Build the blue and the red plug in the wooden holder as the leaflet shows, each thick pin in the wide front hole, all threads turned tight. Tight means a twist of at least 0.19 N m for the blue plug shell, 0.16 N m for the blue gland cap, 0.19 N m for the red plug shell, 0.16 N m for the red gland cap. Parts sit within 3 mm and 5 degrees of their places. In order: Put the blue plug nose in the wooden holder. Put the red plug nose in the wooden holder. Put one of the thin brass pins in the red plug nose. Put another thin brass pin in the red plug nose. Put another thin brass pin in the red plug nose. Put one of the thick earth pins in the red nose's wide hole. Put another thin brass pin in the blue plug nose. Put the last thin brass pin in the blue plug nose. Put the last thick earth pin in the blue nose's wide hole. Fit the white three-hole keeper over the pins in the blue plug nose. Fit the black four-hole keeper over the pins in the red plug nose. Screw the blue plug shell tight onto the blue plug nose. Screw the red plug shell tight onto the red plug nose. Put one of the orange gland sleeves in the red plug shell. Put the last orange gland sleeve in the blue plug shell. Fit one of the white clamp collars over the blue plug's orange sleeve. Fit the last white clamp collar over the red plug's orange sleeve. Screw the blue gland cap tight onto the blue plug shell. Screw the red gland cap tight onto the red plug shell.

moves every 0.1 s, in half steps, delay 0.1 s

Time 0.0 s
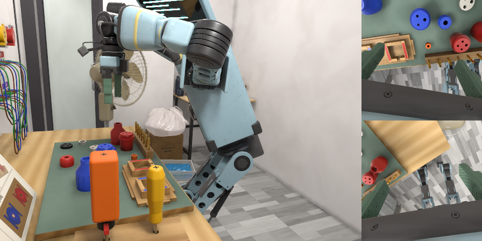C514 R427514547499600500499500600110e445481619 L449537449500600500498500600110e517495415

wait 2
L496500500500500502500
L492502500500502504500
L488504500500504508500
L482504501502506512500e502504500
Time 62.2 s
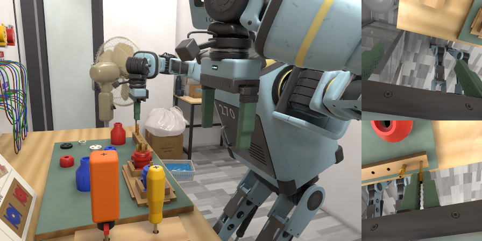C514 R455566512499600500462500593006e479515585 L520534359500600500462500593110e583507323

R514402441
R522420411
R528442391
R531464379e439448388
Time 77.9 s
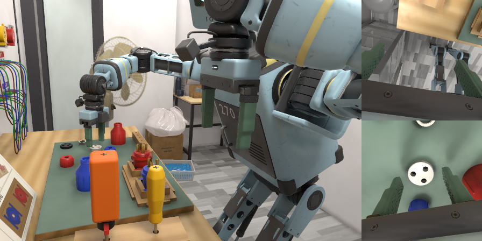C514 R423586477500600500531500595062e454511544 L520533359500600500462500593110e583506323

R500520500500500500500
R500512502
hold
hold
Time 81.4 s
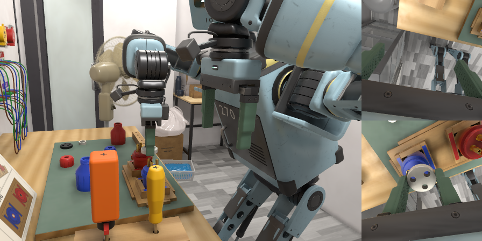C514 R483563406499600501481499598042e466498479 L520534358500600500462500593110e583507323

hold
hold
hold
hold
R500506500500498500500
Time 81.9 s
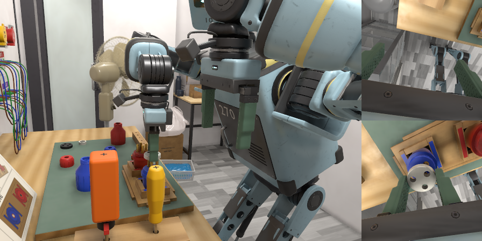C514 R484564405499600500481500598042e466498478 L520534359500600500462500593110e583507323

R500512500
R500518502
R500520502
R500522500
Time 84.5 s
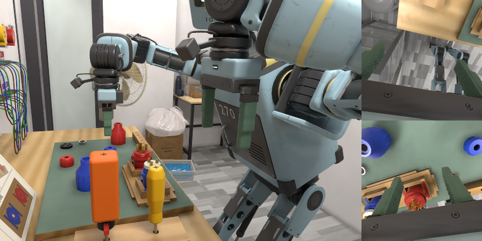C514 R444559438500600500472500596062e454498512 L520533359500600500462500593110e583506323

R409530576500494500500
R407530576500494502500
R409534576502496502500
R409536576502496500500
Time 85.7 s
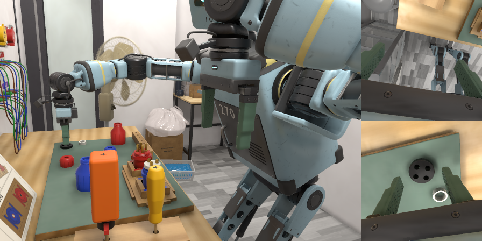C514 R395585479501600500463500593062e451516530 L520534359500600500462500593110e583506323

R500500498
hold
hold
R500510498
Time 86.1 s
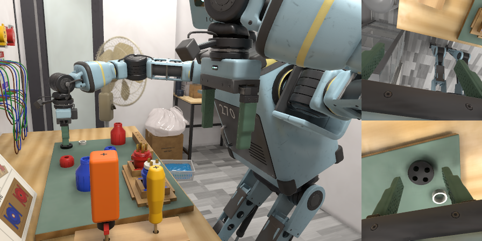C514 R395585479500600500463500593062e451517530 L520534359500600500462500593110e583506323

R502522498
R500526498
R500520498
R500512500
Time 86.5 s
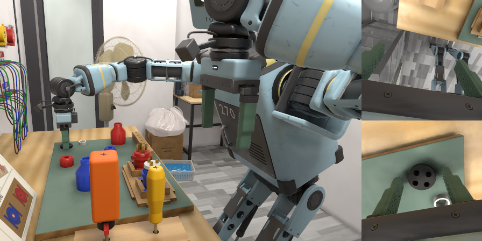C514 R395589479500600500463500593062e451519529 L520534359500600500462500593110e583506323

hold
hold
R500500500500500500474
hold
hold
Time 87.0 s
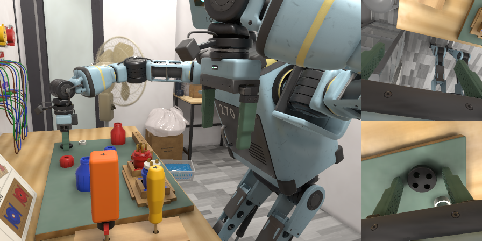C514 R395590479500600500463500593049e451520529 L520534359500600500462500593110e583506323

hold
hold
R500500500500500500492
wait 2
R504480498
R512458494500502500500
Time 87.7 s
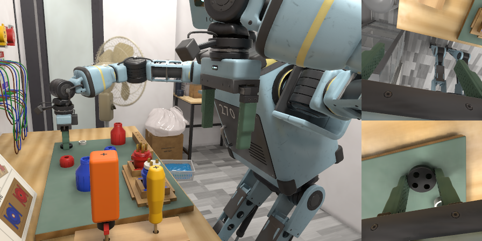C514 R395590479500600500463500593041e451519529 L520534359500600500462500593110e583506323

R535440479500506500500
R561434463500510500500
R578438453500514500500
R592448446500516498500e504460504
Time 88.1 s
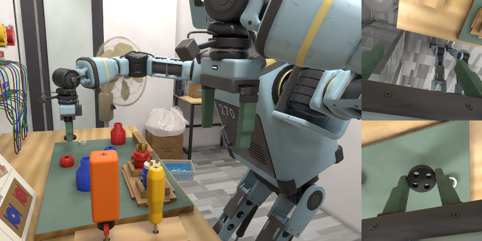C514 R405576473499600500468500595041e452511533 L520533359500600500462500593110e583506323

R598456442500516498500e504462494
R600462442500516500500e504466488
R602468440500518500500e503470482
R602472440500520498500e503472472
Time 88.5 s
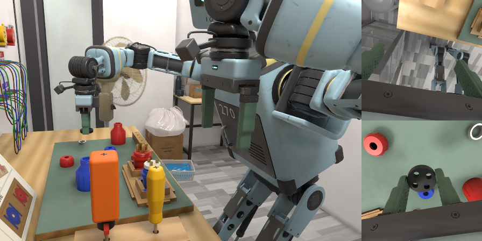C514 R423568462499600500479500598041e453504532 L520534359500600500462500593110e583506323

R602476440500518498500
R604480438500518498500
R606486438500518498500
R602488440500516500500
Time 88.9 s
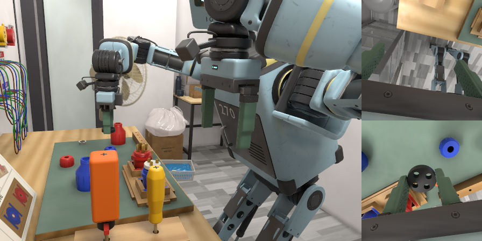C514 R449562447500600501494499600041e454498521 L520534359500600500462500593110e583506323

R600496442500514500500e509480438
R590504448498510500500e512484439
R565514463500508500500e508496452
R539518478e505504468
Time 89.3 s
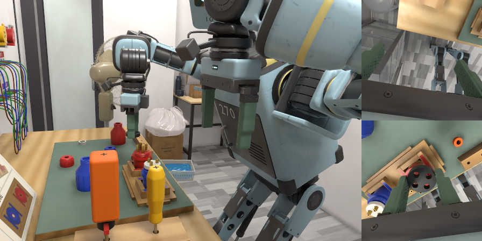C514 R468562436499600500503500600041e455495510 L520534359500600500462500593110e583506323

R516512489e501504486
Re500504496
R498496498498500500500
hold
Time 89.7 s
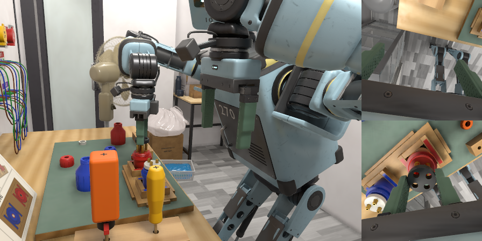C514 R473564433499600501505499600041e456495506 L520533359500600500462500593110e583506323

R500500500
R500506500
R500514500500502500500
R500518500
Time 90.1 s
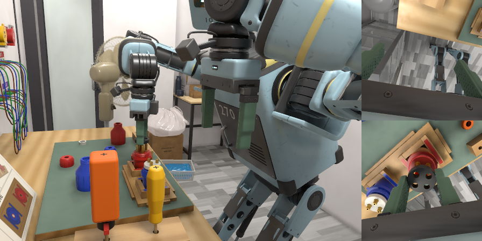C514 R473565433499600500505500600041e456496506 L520534359500600500462500593110e583507323

R500520502
R500524502
R500524500
R502516500
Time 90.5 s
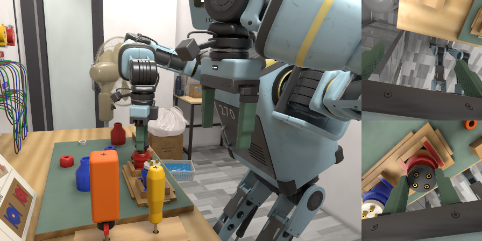C514 R473569433499600500506500600041e455498505 L520534359500600500462500593110e583507323

hold
hold
hold
R500502500500500500513
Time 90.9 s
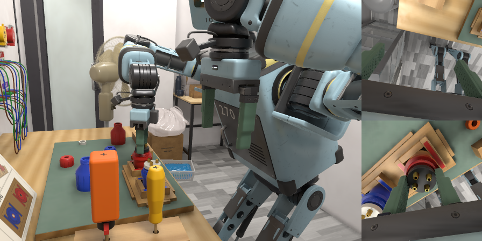C514 R473571433499600500506500600041e455499505 L520534359500600500462500593110e583507323

hold
hold
hold
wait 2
R498478498500498500524
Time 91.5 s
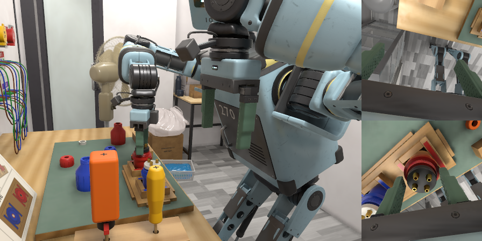C514 R473572433499600500506500600054e455499505 L520534359500600500462500593110e583507323

R492460494
R463456475500492500500
R432464453500486500500e507498472
R413482438500480498500e508510454
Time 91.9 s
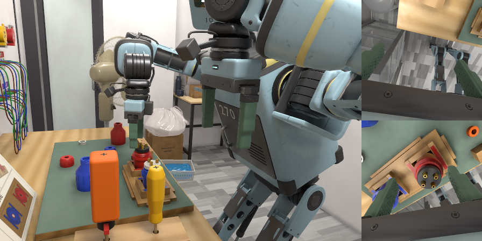C514 R467564429499600500501500600078e456497504 L520533359500600500462500593110e583507323

R405500432500476500500
R407516436500476500500
R413516439500480502500
R438520455500486502500
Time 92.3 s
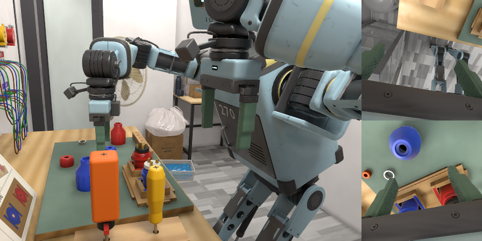C514 R447564415501600500484500599078e458502492 L520534359500600500462500593110e583506323

R461518472
R481512487498498502500
R494504496
hold
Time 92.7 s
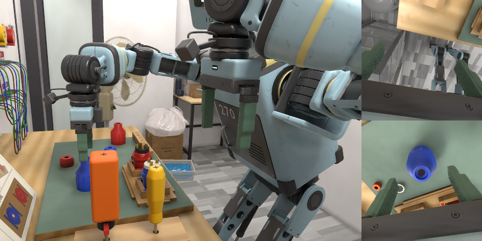C514 R440567410500600500480500598078e461507483 L520533359500600500462500593110e583506323

hold
R500522500
R502544500
R502560500
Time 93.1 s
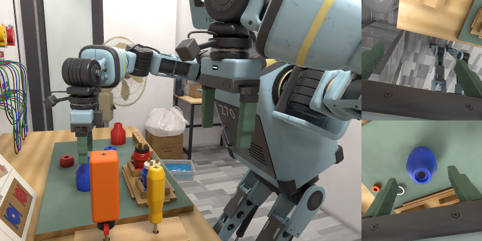C514 R440570410500600500480500598078e461508483 L520534359500600500462500593110e583506323

R500564498
R500558500
R500542500
R500522500
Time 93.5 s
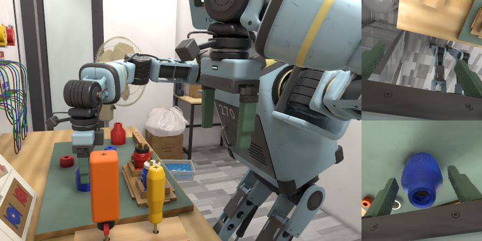C514 R440584409500600500480500598078e461516482 L520534359500600500462500593110e583506323

hold
R500500500
R500500500500500500476
hold
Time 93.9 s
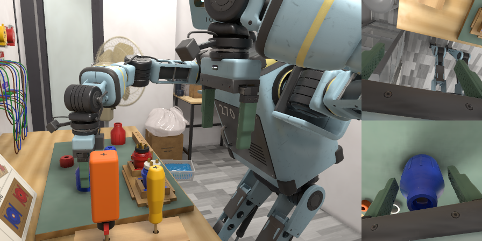C514 R440584409500600500480500598070e461517482 L520533359500600500462500593110e583506323

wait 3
R500500500500500500496
R500500500500500500505
hold
hold
R502480500500492500500
R508456500500482500500
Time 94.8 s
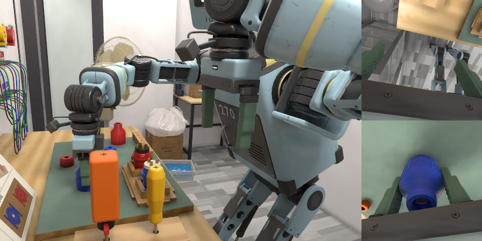C514 R440584409500600500479500598057e461516482 L520534359500600500462500593110e583506323

R528430497500458500500
R552418494500436500500e502446506
R572418493500424500500
R590430492502418498500
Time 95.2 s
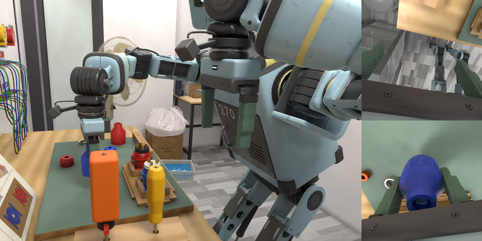C514 R446571409499600500451500587057e461509484 L520533359500600500462500593110e583506323

R600444490502418498500
R606454488500418500500
R608468488500420500500
R600486490500428498500
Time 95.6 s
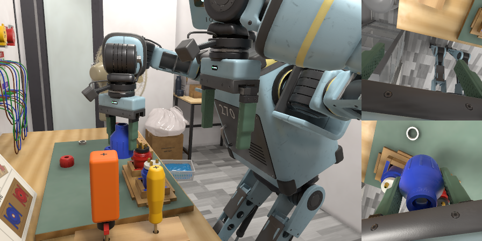C514 R467558406499600500409499542057e463501483 L520534359500600500462500593110e583506323

R572506493500450498500
R540520496500472500500
R518516499
Re502496498
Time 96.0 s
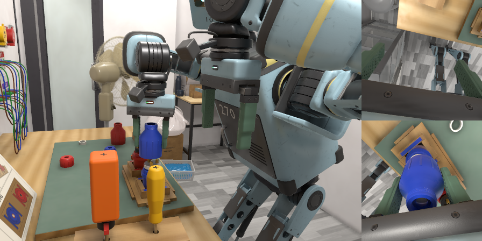C514 R483558405499600500400499503057e465501479 L520534359500600500462500593110e583506323

R500500500
R498500500500500500500
hold
hold
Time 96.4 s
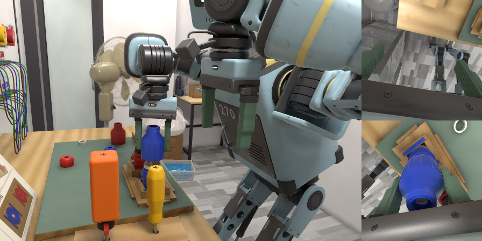C514 R484559405499600500400499502057e465501479 L520534359500600500462500593110e583506323

R500504500
R500510500
R500514500
R500516500
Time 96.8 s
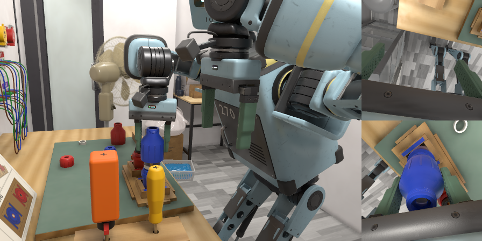C514 R484560405499600500400499502057e465502479 L520534359500600500462500593110e583506323

R502524500
R502532500
R500528500
R500518500
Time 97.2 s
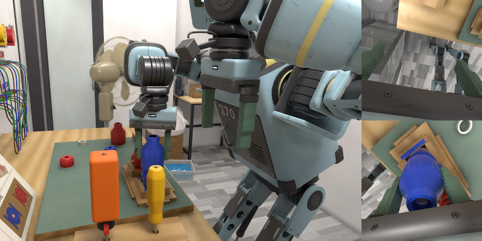C514 R484566405499600500400499502057e464504479 L520534359500600500462500593110e583506323

R500508500
hold
hold
R500506500500546500500
R500506500500592500500
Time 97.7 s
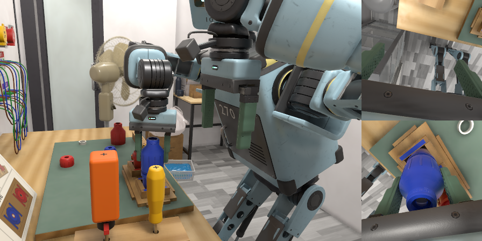C514 R484567405499600500400499507057e464505479 L520534359500600500462500593110e583506323

R500506500500606500500e504486498
R500506500500608500500
R500506500500610500500
R500506500500610500500e506482498
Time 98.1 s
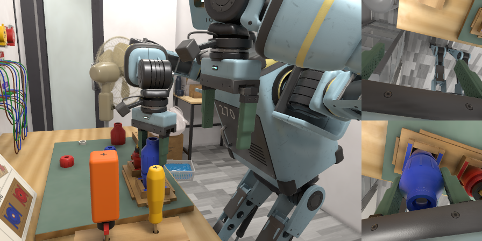C514 R484567405499600500435500576057e465502478 L520534359500600500462500593110e583507323

R498506500500610500500
R498506500500610500500
R498506500500610500500
R498506500500610500500e508480498
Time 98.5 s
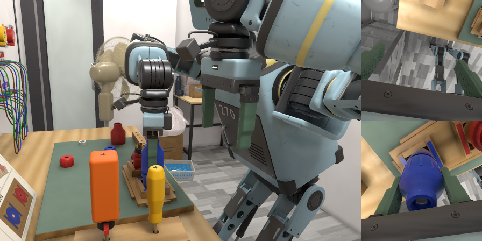C514 R484567405499600500512500599057e466498478 L520533359500600500462500593110e583507323

R498506500500610500500
R498506500500610500500
R498506500500610500500
R498506500500610500500e512478496
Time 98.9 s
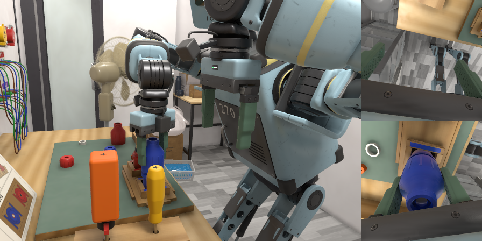C514 R484567405500600500575500566057e468495477 L520534359500600500462500593110e583506323

R500504502500610500500
R500504502500610500500
R500504500500608500500e516476493
R500504500500608500500
